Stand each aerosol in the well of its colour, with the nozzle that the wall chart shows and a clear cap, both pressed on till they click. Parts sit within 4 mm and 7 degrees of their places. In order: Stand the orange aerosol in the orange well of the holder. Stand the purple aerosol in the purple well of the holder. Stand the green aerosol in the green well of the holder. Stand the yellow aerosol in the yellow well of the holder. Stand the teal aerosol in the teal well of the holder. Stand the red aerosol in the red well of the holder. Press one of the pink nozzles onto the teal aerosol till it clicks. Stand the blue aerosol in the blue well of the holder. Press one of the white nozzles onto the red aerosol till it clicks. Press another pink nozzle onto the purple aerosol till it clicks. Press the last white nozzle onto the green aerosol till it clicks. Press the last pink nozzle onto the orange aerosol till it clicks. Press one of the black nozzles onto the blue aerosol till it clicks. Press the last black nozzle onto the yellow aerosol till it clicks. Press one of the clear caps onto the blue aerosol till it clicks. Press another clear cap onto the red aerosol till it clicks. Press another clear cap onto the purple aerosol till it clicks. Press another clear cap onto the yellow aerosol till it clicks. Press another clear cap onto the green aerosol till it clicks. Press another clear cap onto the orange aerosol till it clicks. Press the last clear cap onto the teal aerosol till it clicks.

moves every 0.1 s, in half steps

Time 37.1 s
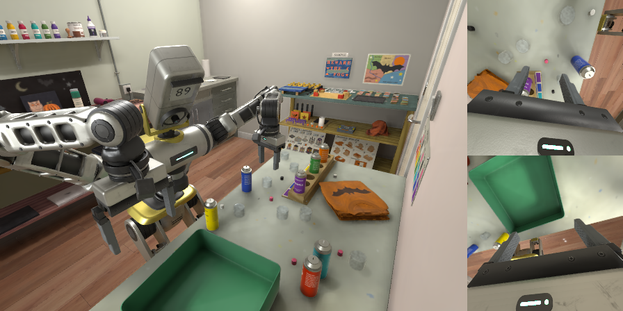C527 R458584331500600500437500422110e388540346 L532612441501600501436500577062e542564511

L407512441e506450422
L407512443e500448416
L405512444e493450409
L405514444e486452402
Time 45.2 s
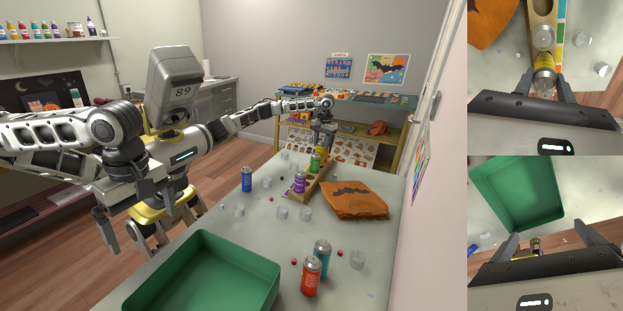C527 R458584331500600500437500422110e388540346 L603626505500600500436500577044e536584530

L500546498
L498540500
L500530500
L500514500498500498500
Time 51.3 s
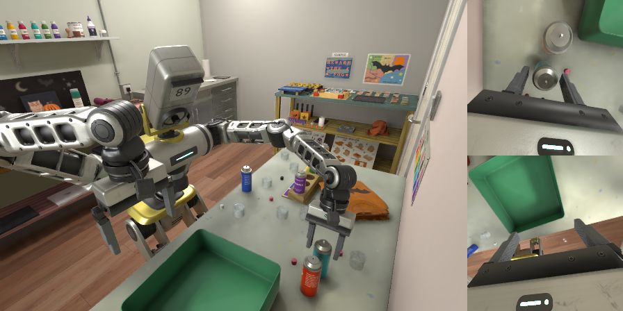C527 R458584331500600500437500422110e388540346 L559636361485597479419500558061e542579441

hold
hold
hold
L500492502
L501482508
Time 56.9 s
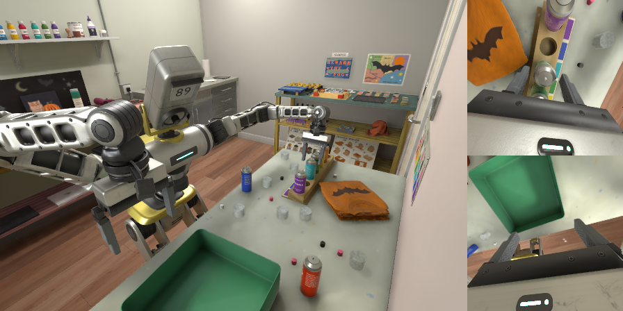C527 R458584331500600500437500422110e388540346 L584629478485596478418500558062e535588532

L494432481500496500500
L487438452500492500500
L479452426500488500500e517462474
L477464409500486500500e519460468
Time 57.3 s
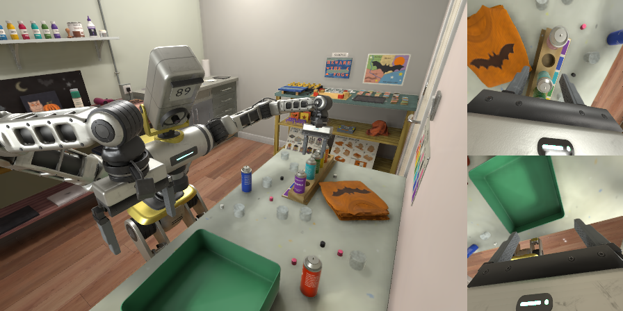C527 R458584331500600500437500422110e388540346 L581616466487597478414500552062e537582528

L473474405500482500500
L472484401500482500500
L472488399500482500500
L472492399500482500500
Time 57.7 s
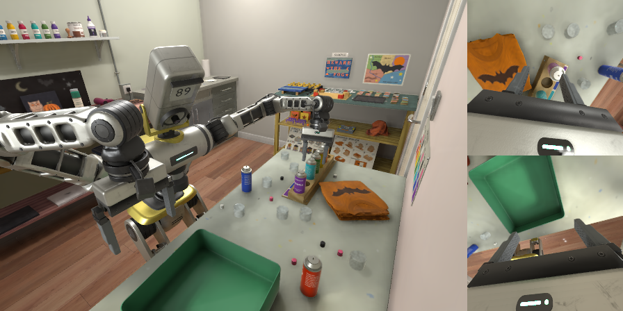C527 R458584331500600500437500422110e388540346 L575613444490597477408500540062e542575519

L472494399498482500500
L472498399498484500500e518464437
L472500399498484500500e517464431
L474500399498482500500e513466427
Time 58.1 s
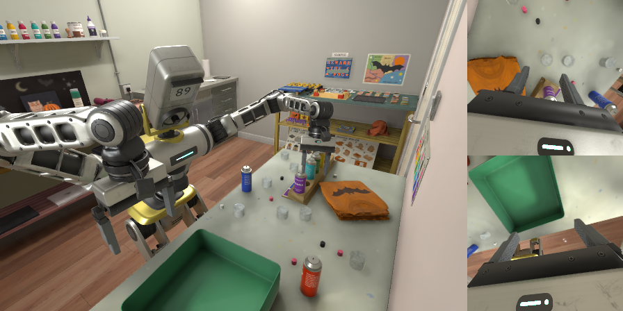C527 R458584331500600500437500422110e388540346 L569612422493597475404500528062e547568505

L472502399500482502500
L472504399500482500500
L472504399498482500500
L474506399498482500500
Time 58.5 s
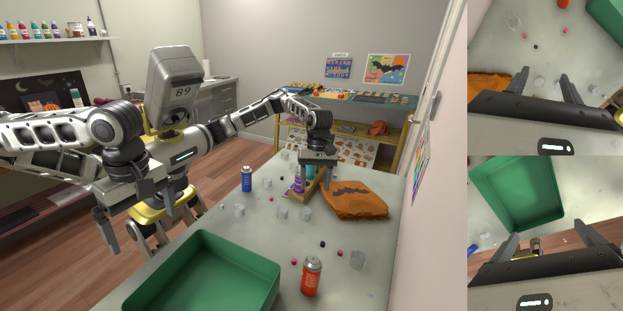C527 R458584331500600500437500422110e388540346 L564613403496597475401500516062e549562487

L474506399498482500500
L472508399500482500500
L472510401500484500500
L472510401498484498500e475494405
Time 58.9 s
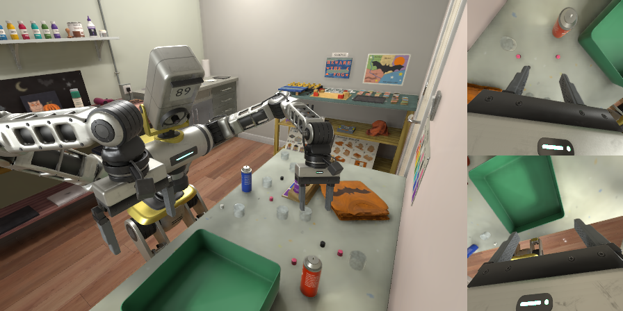C527 R458584331500600500437500422110e388540346 L557615378499597475400500501062e547561466

L474512401498482498500e467498404
L474512401498482500500
L474516401500482500500
L475516411500484500500
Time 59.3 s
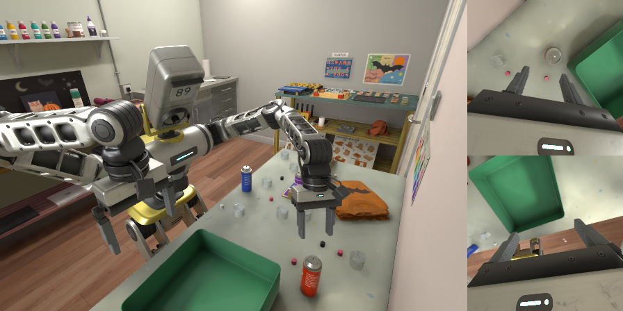C527 R458584331500600500437500422110e388540346 L551618356503597475401500488062e538563444

L479518426498488500500
L488516457498492500500
L498514484
L502510498
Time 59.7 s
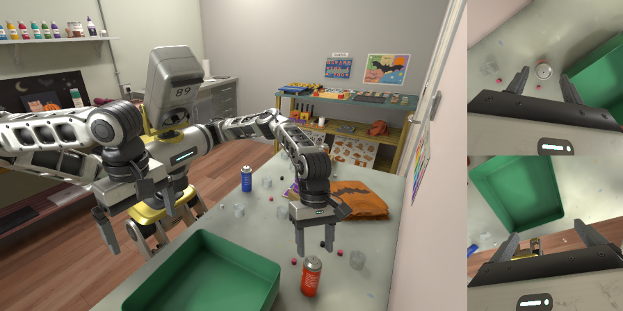C527 R458584331500600500437500422110e388540346 L549622348504597474401500483062e532568433

L502508500
L500506500
L500502500
hold
hold
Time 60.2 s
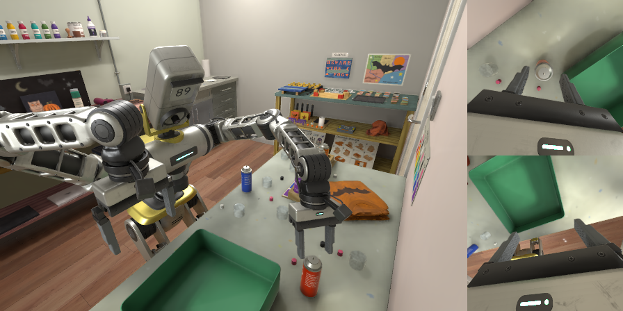C527 R458584331500600500437500422110e388540346 L549623348504597474401500483062e533568433

hold
L500532500
L502564500500500498500
L502568500
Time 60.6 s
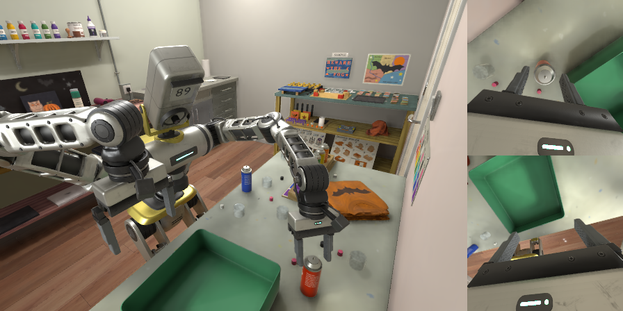C527 R458584331500600500437500422110e388540346 L549631348505597474401500483062e534571433

L500550500500500500500
L500526500
L500510500
hold
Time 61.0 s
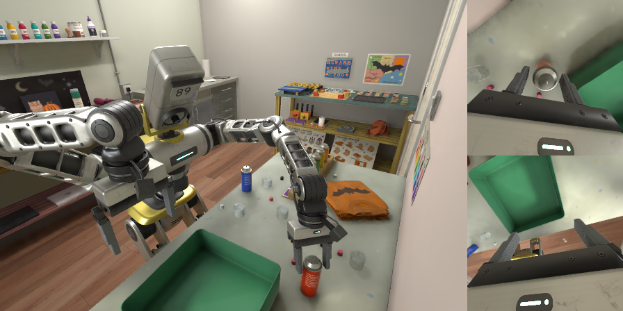C527 R458584331500600500437500422110e388540346 L549636348505597475401500483062e535574433

L500500500500500500466
hold
L500498500
hold
L500496500
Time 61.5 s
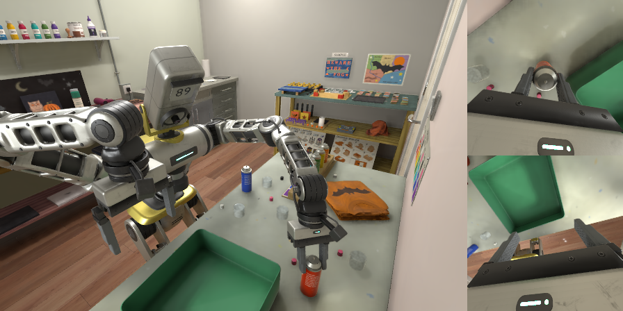C527 R458584331500600500437500422110e388540346 L549636348505597475401500483044e535574433

L502486504
L505472513500496500500
L516454538500488500500
L526444563500482500500
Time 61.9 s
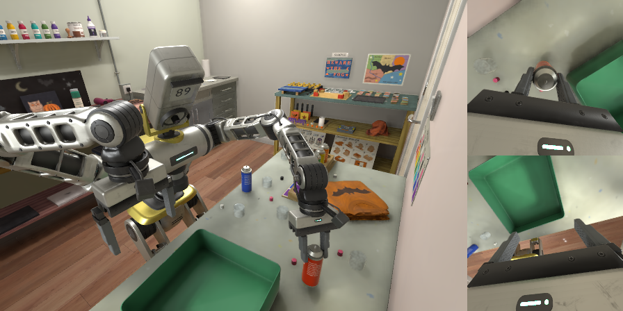C527 R458584331500600500437500422110e388540346 L552629354507597475403501477044e536570437

L534444582500478500500e527442577
L537454590502474500500e522446581
L539460592502472500500
L539464594500472500500
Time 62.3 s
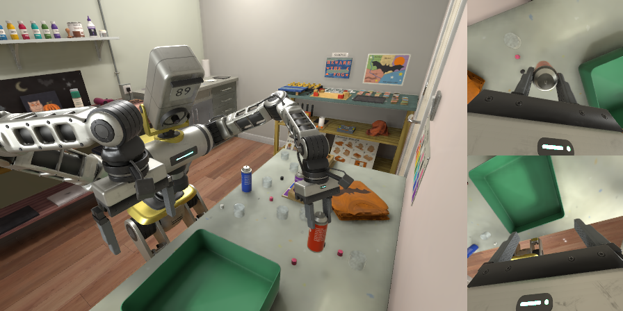C527 R458584331500600500437500422110e388540346 L560619373512597476409501459044e542558455

L539468596500472502500
L541470596500472502500
L541472596502472500500
L541474598502472500500
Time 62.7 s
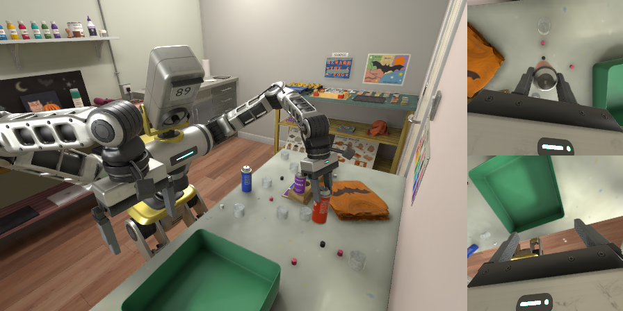C527 R458584331500600500437500422110e388540346 L568613395516597479420500440044e544554474

L541476598500472500500
L541476598500472500500e502508583
L541476596502472500500e500516578
L541478596502472500500e501526574
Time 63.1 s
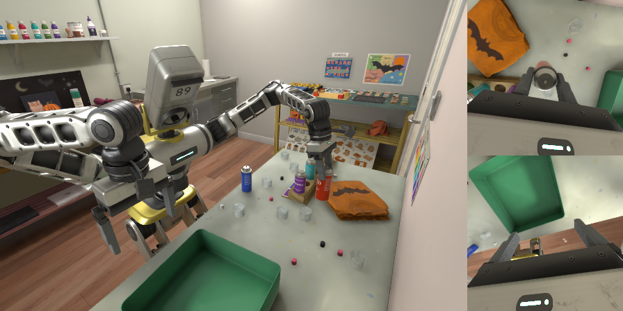C527 R458584331500600500437500422110e388540346 L577607416520597483434500425044e544555492

L541480598500470500500
L540482600500470500500
L541482598500472500500e492532563
L541482598502472500500e492536558
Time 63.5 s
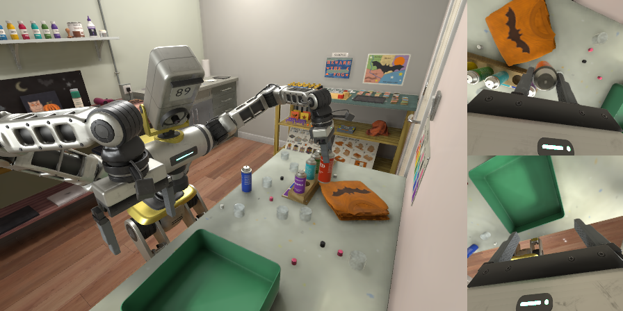C527 R458584331500600500437500422110e388540346 L586604438523597487452500412044e543561508

L542484601502470500500e489528551
L542484601500470498500
L540484600500472498500
L540486600502472500500
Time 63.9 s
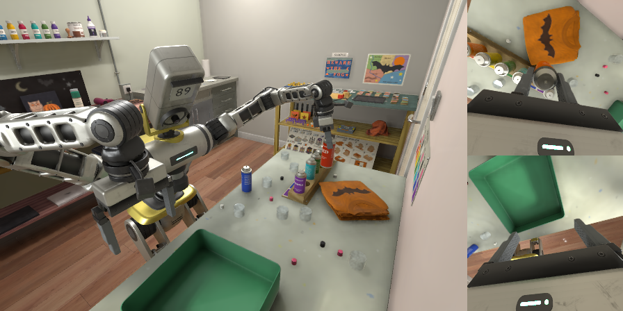C527 R458584331500600500437500422110e388540346 L594600460525596493472500404044e540568519

L541486598502470500500
L541486598500470500500
L540488600500472500500
L540490600500472500500
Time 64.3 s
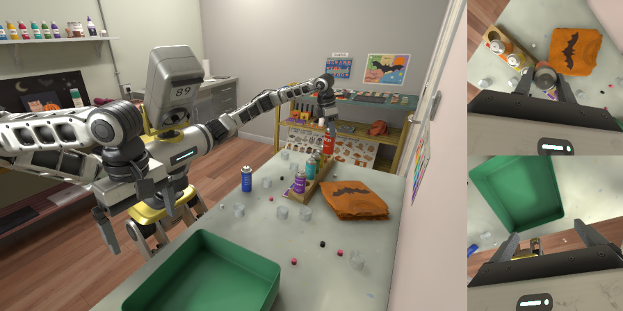C527 R458584331500600500437500422110e388540346 L603598482526597498494500400044e538573524

L540492600502470498500
L540492600502470498500
L540494600500470500500
L540496600500470500500
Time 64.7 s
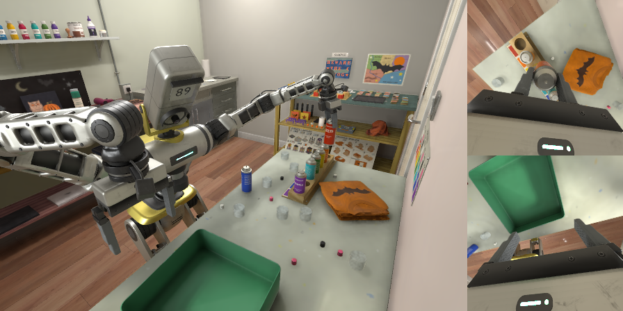C527 R458584331500600500437500422110e388540346 L612596504525597504517499401044e537574526

L540498600502472498500
L539502598502472498500
L537510592500472498500
L534520580500476498500
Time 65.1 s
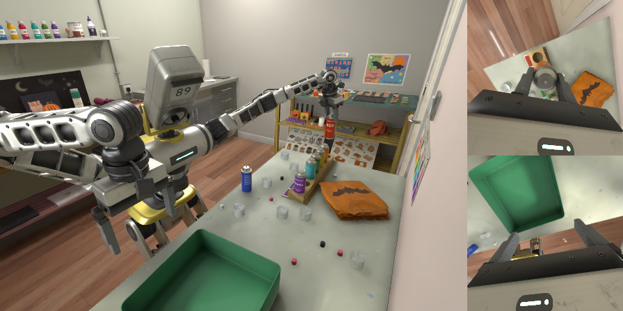C527 R458584331500600500437500422110e388540346 L620598525524597509537499407044e539572523

L523542551502486498500
L512564521502494500500
L505580507
L504584500
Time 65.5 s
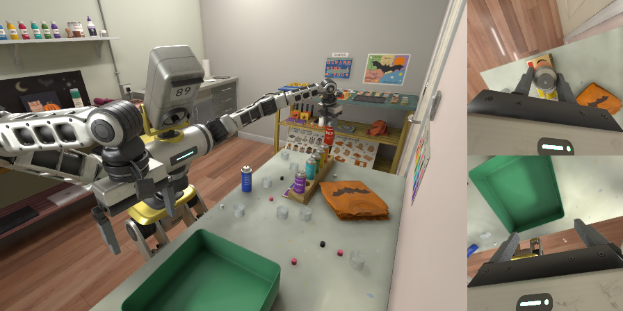C527 R458584331500600500437500422110e388540346 L622613530523597511542500409044e540577524

L502572498
L500552498
L498528498
L498514500
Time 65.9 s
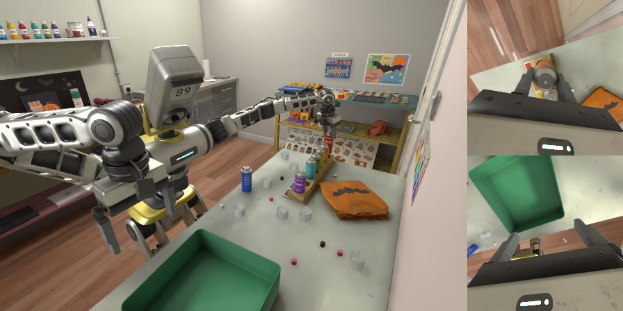C527 R458584331500600500437500422110e388540346 L622623530523597511541500409044e538582527

hold
hold
hold
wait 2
L500512500
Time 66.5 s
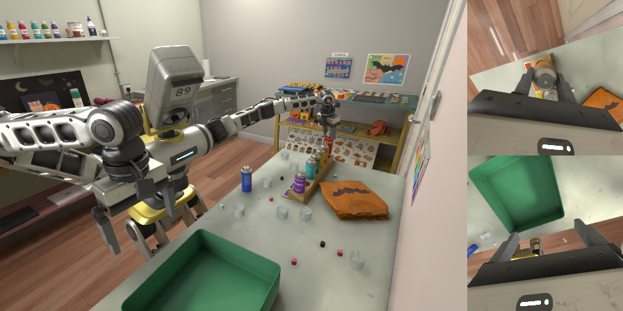C527 R458584331500600500437500422110e388540346 L622623530524597511541500409044e538583527

L498526500500498498500
L498540502
L498546502500500500500
L500540500
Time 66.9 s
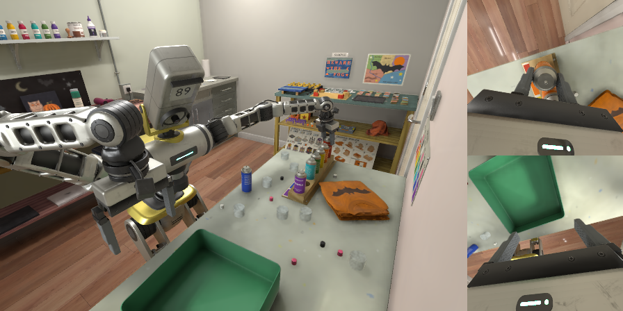C527 R458584331500600500437500422110e388540346 L622632530524596511542500409044e537585529

L500530500
L500514500
hold
L500500500
hold
L500500500500500500518
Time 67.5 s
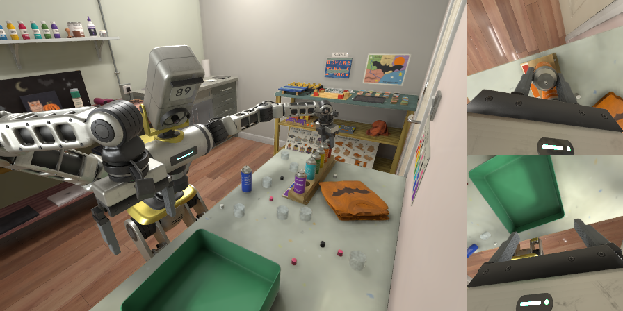C527 R458584331500600500437500422110e388540346 L622635530524596511542500409044e537586530

hold
hold
hold
L500496500
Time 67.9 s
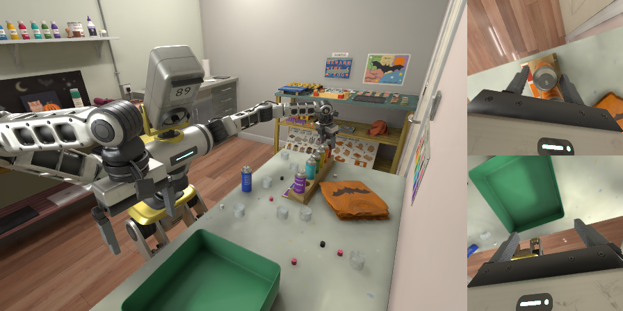C527 R458584331500600500437500422110e388540346 L622635530524596511542500409062e537586530

L500478500
L500454500
L500428498
L497416494500500500469
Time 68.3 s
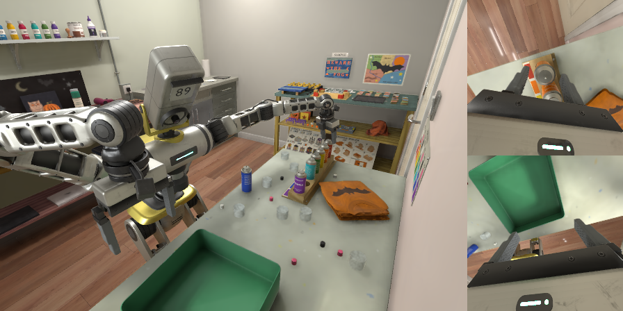C527 R458584331500600500437500422110e388540346 L622628530524596511542500409062e537584529

L491438469500504502500
L486472442500508504500
L480496416500512504500
L474506399498516504500
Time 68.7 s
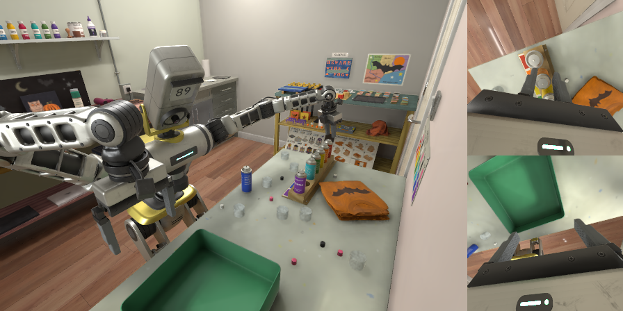C527 R458584331500600500437500422110e388540346 L619617519523597509537500407031e538582528

L470510395497516506500
L472512395497516506500
L472514393497516506500e510484483
L472514393497516506500
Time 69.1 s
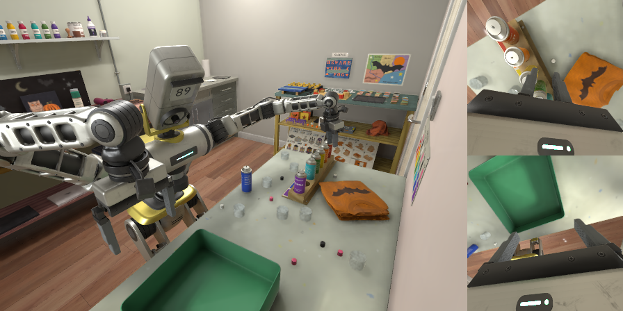C527 R458584331500600500437500422110e388540346 L613619498521598506527500404031e539581525

L472514395499516506500
L472516395499516506500
L472518395497514506500
L472518397497514506500
